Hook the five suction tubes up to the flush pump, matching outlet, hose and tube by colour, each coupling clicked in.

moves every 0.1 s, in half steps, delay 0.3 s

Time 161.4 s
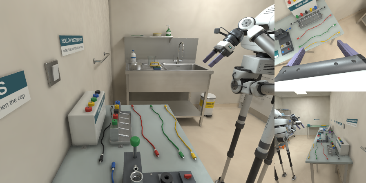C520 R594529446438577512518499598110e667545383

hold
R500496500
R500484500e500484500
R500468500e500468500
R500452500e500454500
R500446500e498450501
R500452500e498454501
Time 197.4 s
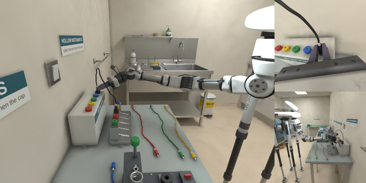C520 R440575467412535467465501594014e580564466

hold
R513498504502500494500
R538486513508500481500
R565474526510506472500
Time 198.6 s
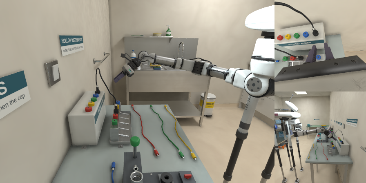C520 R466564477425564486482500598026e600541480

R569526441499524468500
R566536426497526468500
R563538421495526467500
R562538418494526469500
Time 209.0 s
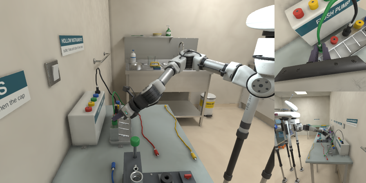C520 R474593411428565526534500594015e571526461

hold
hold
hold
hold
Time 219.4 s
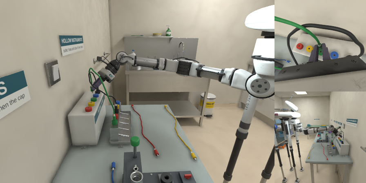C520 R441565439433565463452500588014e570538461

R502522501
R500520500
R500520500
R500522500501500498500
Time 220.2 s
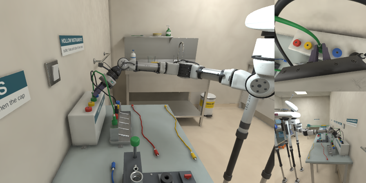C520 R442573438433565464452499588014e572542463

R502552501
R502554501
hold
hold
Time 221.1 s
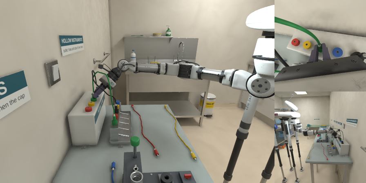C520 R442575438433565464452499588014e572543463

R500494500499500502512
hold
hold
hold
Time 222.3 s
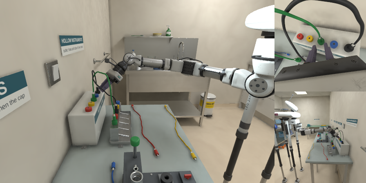C520 R454567444437568462448499586026e579539469

R604478520514472481500
R595488482516472482500
R580500442515472484503
R562512410515476486500
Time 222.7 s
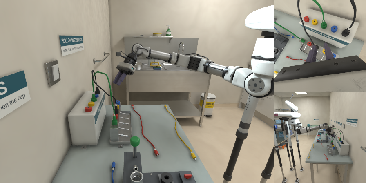C520 R474561453452577458434500575026e590534476

R546518399512478489500
R537520394511480491500
R537522394511480491500
R537520394511480491500
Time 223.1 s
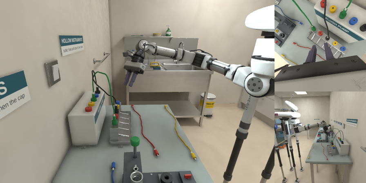C520 R490561441468586460422500563029e597529478

R537518396511478493500
R535520396512476493500
R535522396512476493500
R529526396512474493500
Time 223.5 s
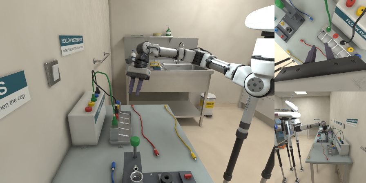C520 R497565422477590463415500553029e594526476

R517534399512472493500
R499548406514470494500
R481560415516470496500
R462568430515470498500
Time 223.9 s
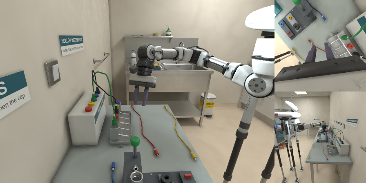C520 R504569400487594468407500537029e586522471

R449574441515470498500
R439576451513470498500
R436578454513470500500
R436576456514472502500
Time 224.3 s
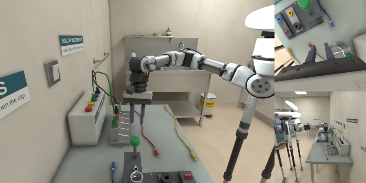C520 R500583381497598478401500513029e569524458

R434572455514472502500
R437566459512472503500
R446556465510476503500
R466532480508486502500
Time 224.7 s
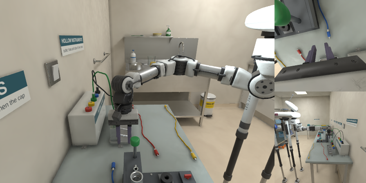C520 R487599371502599488400501492029e555531441

hold
hold
hold
hold
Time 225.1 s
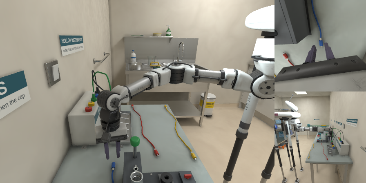C520 R478608364502600495402501478029e547537425

hold
R499524504510500503500
R496548505519498506500
R497560503523496507500
R497554503519498506500
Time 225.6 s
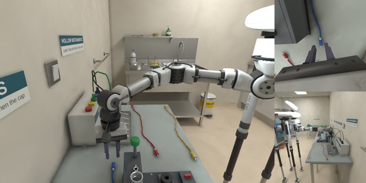C520 R478608365502600495402500478029e547537425

R499544504512500503500
R501534502
R502520501
hold
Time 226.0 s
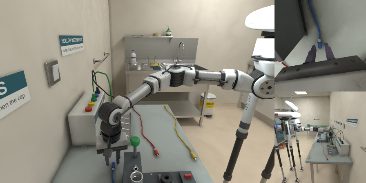C520 R478618366497600509403499476029e545540420

hold
R500500500500500500471
hold
hold
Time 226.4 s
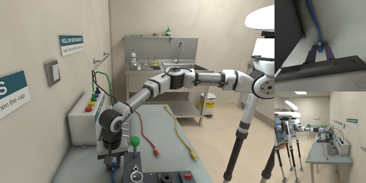C520 R478623366497599511403499477029e545542419

hold
hold
hold
hold
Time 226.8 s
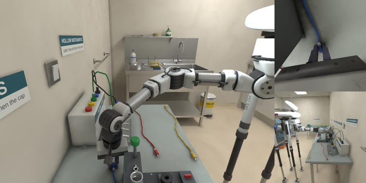C520 R478623366497599511403499477015e545542419

hold
R500466508
R499428516498502499500
R501400523496504499500
R502394528492504498500
R504392530488508497500
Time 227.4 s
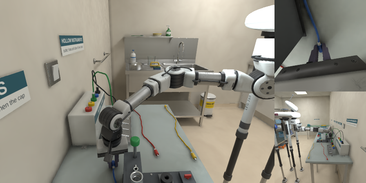C520 R478619367497599511403499477015e545541419

R504394535485512495500
R506394537480516496500
R505396539476518497500
R505396539474518496500
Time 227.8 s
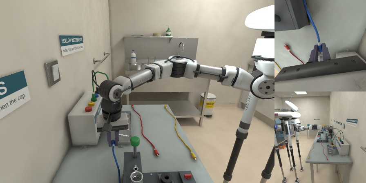C520 R478597373499600504402499482015e548530427

R507396540474518496500
R505394539473520498500
R505396539473520500500
R505396539475520501500
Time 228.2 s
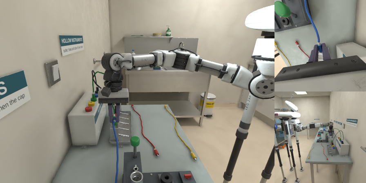C520 R479575381500599487400500494015e554523437

R505394541475518501500
R503394540474518503500
R503394540474520505500
R503394540474520505500
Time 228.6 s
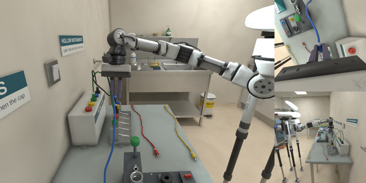C520 R480553389497595469400500509015e561517446

R505394541474518505500
R510396543476518505500
R522402546477518506500
R544418550479518506500
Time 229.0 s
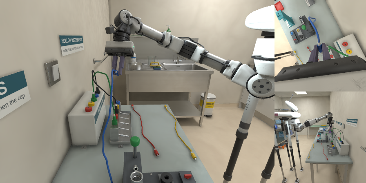C520 R480534396490588454402500521015e567513451

R565438555481516507500
R584462554486512504500e592502569
R595482553491506502500
R600496548496504501500
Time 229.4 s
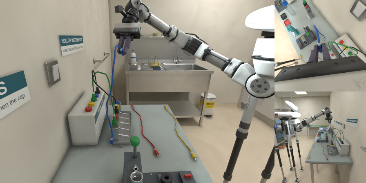C520 R487512407478578442406500535015e575509458

R601504546498504499500
R603508545498502499500
R603510545498502499500
R603510545498502499500
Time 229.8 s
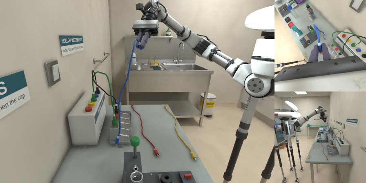C520 R504508417474574439408500540015e595511472

R603510545498504499500e601528526
R605510548e603530520
R600512548498504499500e596536514
R580526553493508502500e586554511
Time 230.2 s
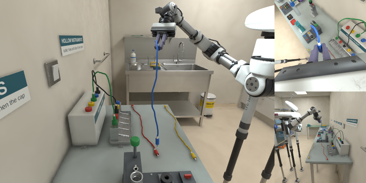C520 R527510428471573438410501543015e615517481

R549544558490512505500e575566508
R494560555485514508500e538572507
R447568545483516509500e507572506
R418572538482518511500
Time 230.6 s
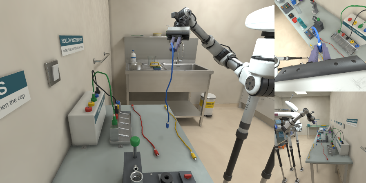C520 R546514439467571438412501548015e635525485

R414572537484520512500
R416570538483520514500
R416568538483520514500
R414570537485520514500
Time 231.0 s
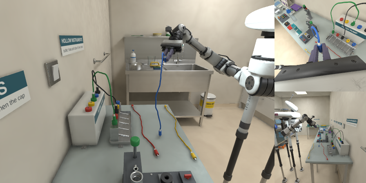C520 R535528448455560434418501557015e639539486

R414570537485520514500
R415570540485520516500
R417568540485520516500
R415568540487522517500
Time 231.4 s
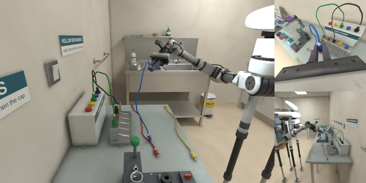C520 R518542455441548435427501568015e634554485

R415570540489522517500
R415570542489520517500
R417570542489520517500
R418568536489520517500
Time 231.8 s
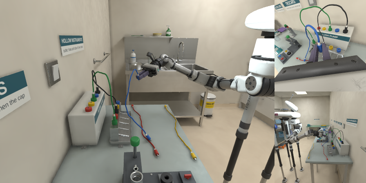C520 R500557463427534440437501578015e627568482

R420564531489520517500
R427556516492516514500
R434548499495512511500
R443538487495510509500
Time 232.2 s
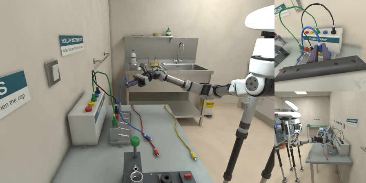C520 R483571470417520448448501585015e618580476

R453532484496508507500
R472518490498506506500
R489506495
hold
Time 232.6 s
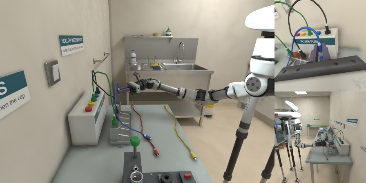C520 R472580470412512454454501589015e608588469

hold
hold
R505510497
R510518495
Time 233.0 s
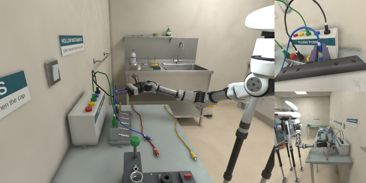C520 R468582469410509456456500590015e606590467

R509524492
R506522495
R502522499
R502520501
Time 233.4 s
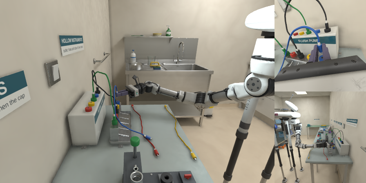C520 R469585468410509456456500590015e607591466

R500520500
R500522500501500498500
R498526499501500496500
R500536500502500492500
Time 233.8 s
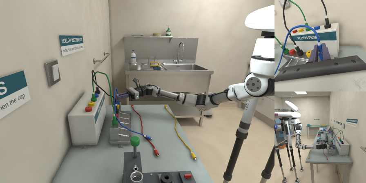C520 R470589467411509456456500590015e608594465

R500548500503500490500
R500558500503500488500
R500558500
hold
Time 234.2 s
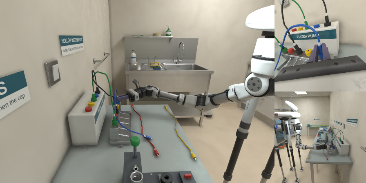C520 R470591467410509457456500590015e607595464

hold
hold
R500520500500498494500
R500498500498498499500
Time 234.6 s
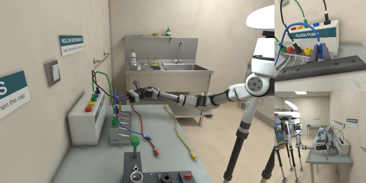C520 R470593467410509457457500590015e607595463

R500494500
R500494500498500499500
hold
hold
R500492500499500502512
